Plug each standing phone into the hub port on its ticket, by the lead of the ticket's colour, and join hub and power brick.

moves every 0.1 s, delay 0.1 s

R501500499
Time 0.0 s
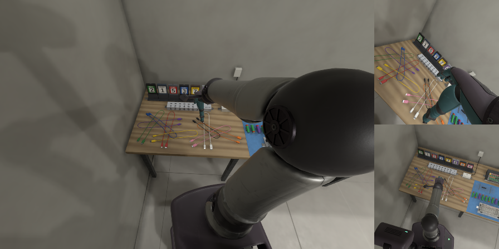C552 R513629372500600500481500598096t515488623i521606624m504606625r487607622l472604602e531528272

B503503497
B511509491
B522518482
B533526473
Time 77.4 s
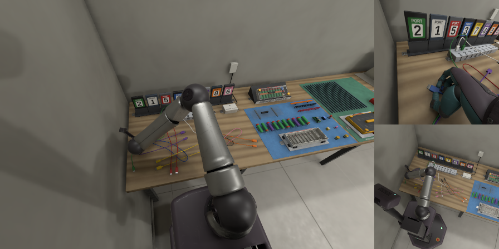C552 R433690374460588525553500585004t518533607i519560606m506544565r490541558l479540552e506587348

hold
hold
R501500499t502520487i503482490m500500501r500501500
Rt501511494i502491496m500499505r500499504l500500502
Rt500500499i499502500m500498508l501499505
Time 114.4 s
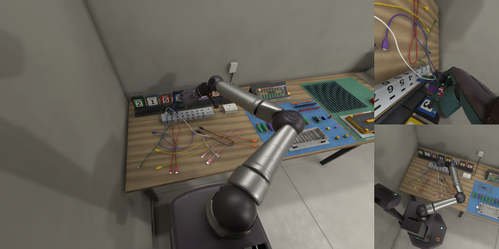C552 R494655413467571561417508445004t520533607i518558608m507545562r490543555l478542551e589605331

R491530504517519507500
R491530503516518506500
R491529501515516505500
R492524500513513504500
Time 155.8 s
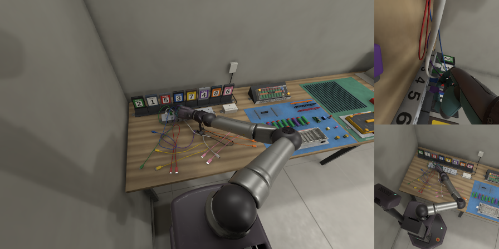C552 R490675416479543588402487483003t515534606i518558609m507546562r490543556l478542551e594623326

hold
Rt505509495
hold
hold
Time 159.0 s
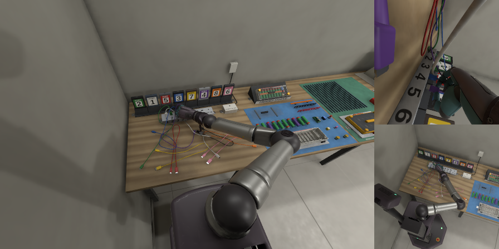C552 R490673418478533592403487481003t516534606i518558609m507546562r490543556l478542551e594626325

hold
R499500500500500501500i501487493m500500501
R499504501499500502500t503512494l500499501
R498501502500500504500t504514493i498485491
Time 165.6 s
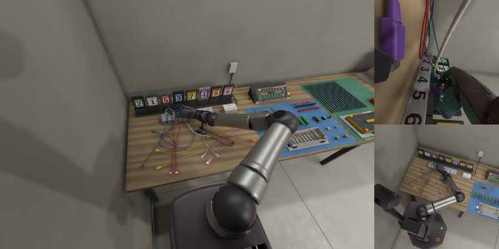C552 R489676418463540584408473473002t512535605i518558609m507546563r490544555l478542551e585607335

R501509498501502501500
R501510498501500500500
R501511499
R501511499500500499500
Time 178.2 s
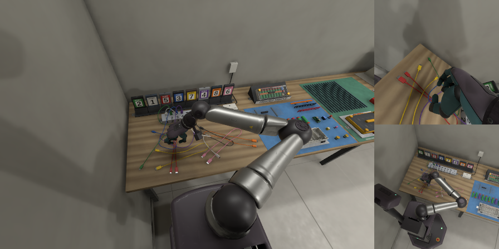C552 R484664345501600493401500486012t517528606i517567608m506543574r490540566l479539560e593612327

R497531469475502497500
R497532473476501497500
R498531477479501497500e490529507
R498527482483500498500
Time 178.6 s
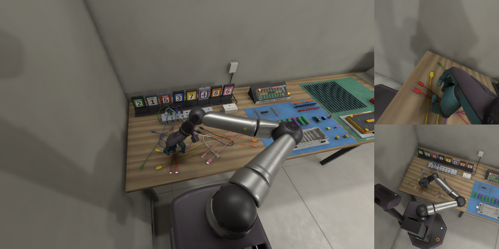C552 R483672335504595469401500488012t517528606i517567608m506543574r490540566l479539560e592617329

R499521487487501498500
R499514491491500499500
R500507495
R500503497498500500500
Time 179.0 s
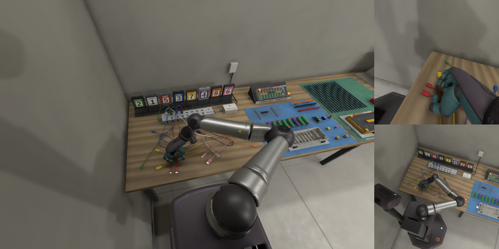C552 R483679330505589454401500489012t517528606i517567608m506543574r490540566l479539560e590624330

hold
hold
hold
R501503496502502500500t500499500i500499500
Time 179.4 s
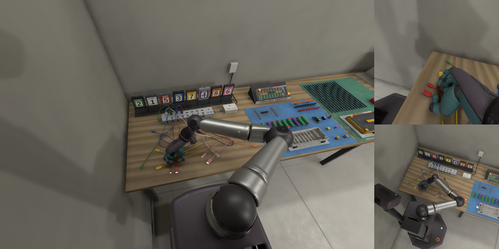C552 R483680330505588452401500488012t517528606i517567608m506543574r490540566l479539560e589625330

R501507493504504500500t501503499i501495498m500500499r500500499l500500499
R502514488506507500500t500501500i500499500m500501500r500499500l500501500
R503518486507508500500t501505498i501495498m500500499r500500499l500500499
R503519487506507500500t500500501i500501501m500500501r500500501l500500501
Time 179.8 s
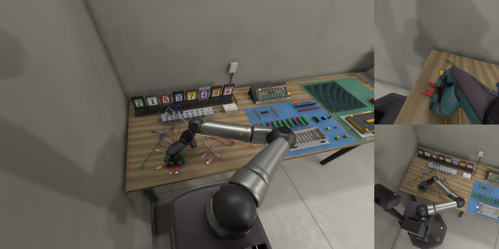C552 R483684327503590456400501494009t518530606i518564607m506543574r490540566l479539559e592625328

R502518491t500499501
R501514495
R500510497t500499500
R500506499
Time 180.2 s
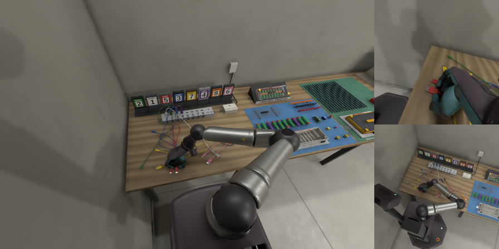C552 R483688325501591459400501498009t518529607i518564607m506543575r490540567l478539560e593625326

Re501507498
hold
Ri499502502
hold
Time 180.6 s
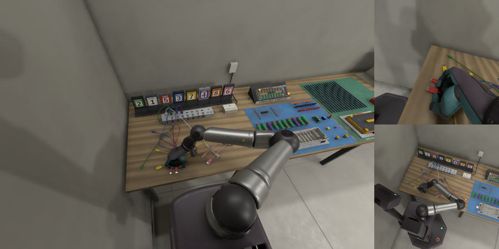C552 R484689326501591459400500498009t518529606i518563607m506543575r490540567l478539560e594627326

Ri499503502
Ri499502501
hold
hold
Rt500505500i501495500
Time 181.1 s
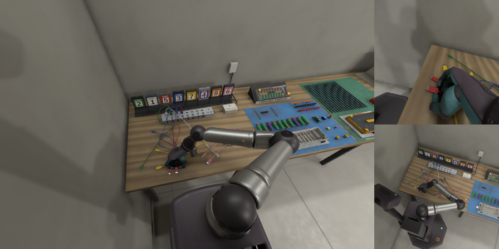C552 R484690325501591459400500498010t518529606i517565608m506543575r490540567l478539560e594627326

hold
Ri501494500
Rt500499500
Rt500500499i500497498m500500499r500500499l501500499
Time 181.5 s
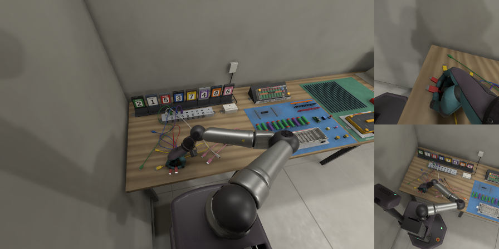C552 R483689325501591459400500498005t518533607i518561609m506543575r490540567l478539560e594627326

Rt501504497i501494496m500500497r500500497l501500497
Rt501507497i502492496
Rt500505498i501495498m500500497r500500497l501500497
Rt500502499i500496499m500500497r500500497
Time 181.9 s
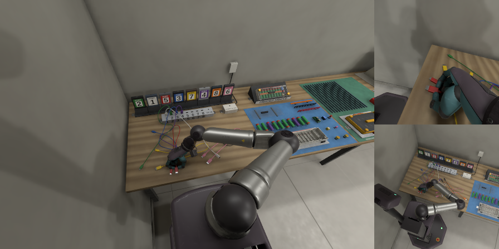C552 R484690325501591459400501498004t518533606i519560608m507543571r490540563l479539557e594627326

Rt500503499m500500497r500500497l500500498
Rm500500497r500500497l500500498
R500500499m500500497r500501498l500501498
R501499499
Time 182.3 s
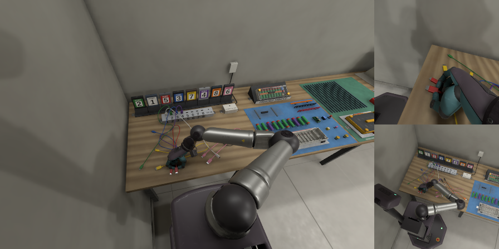C552 R484690325501591459400501498004t518533606i518560608m507543567r490540560l479540554e594627326

R503499498500498500500
R508498498499494500500m500501499r499501499
R514498498498489500500
R519499499497484500500
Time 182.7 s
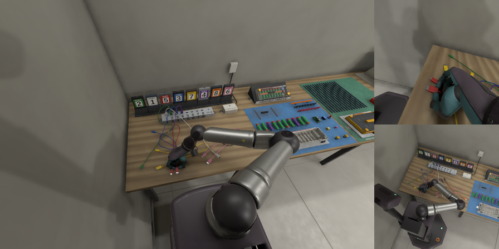C552 R486689325503591459400501493004t518533606i518560608m507544566r490541559l479540554e594627325

R522499499496481500500
R521500499496482500500
R516501499497485499500
R510502499
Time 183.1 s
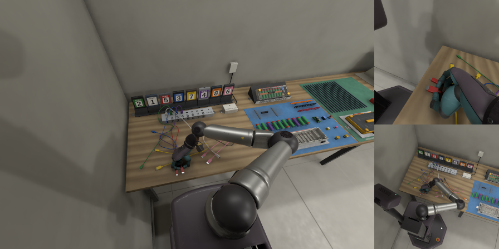C552 R492689325510590457403500476004t518533606i518560608m507544566r490541559l479540553e593628326

R505501499499495499500
hold
hold
hold
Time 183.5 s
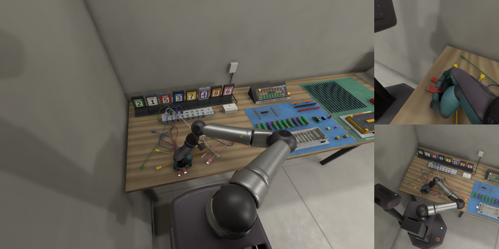C552 R493689325514589456404500471004t518533606i518560608m507544566r490541559l479540553e592628327

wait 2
R501501499t500506498i501493497m500500501r500501500
Rt501509496i502490495m499500500r500501499
Rt501511495i502489494m500500499r500501498l500501499
Rt501513493i503486492m500500498l500501498
Rt501516492i503484491m500501498r500501498
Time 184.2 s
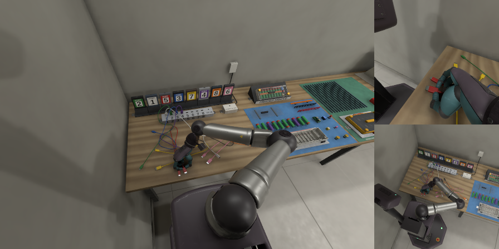C552 R494689325514589456404500471004t518533606i518560608m506544566r490542558l479541553e592628327

Rt502518490i504482489
Rt501514493i501486492m500501498r500501498l500501499
Rt501513494i501487493
Rt501515492i502485491
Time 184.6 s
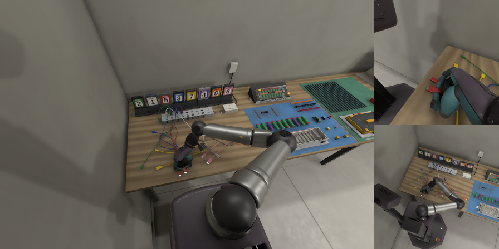C552 R494690325514589456404500470004t518533607i519559609m506545563r490543556l478542551e592628327

Rt502513493i502487492
Rt502515492i503485491
Rt501514493i501486492
Rt501511494i500488493
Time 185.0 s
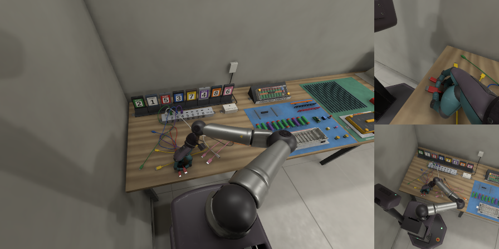C552 R494690325514589456404500471004t518533606i520559609m506546562r490543555l478542551e592628327

Rt502514493i502486492
Rt502516491i504484490
Rt502519489i504482488
Rt502521488i504480487
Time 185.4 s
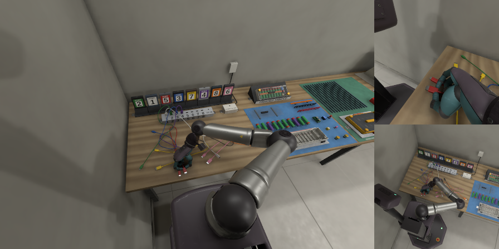C552 R494690325514589456404500470005t518533607i518559609m506546562r490543555l478542551e592628327

Rt503523486i505478485
R500501499500500500500t503524485i505478484
hold
hold
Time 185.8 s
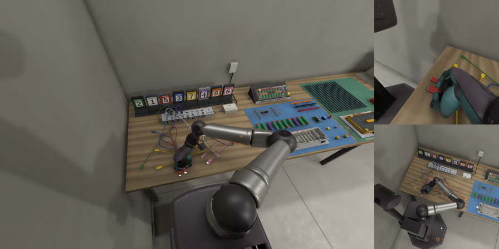C552 R494690325514589456404500470004t518533607i518559609m506546562r490543555l478542551e592628327

hold
hold
hold
hold
R500500499
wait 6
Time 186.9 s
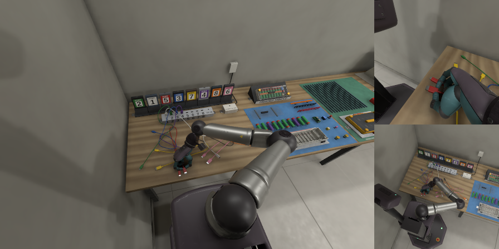C552 R494689325514589456404500470004t518533607i518559609m506546562r490543555l478542551e592628327

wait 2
Rt503522486i505479485m500499501r500500501l501499501
Rt501513493i502488492m500499505r500500503
R500501499t500502499i500500498m500500508r500498508l501497505
Rt500497500i500504499m500499510r500498505l501498508
Ri500505499m500498505r500499503
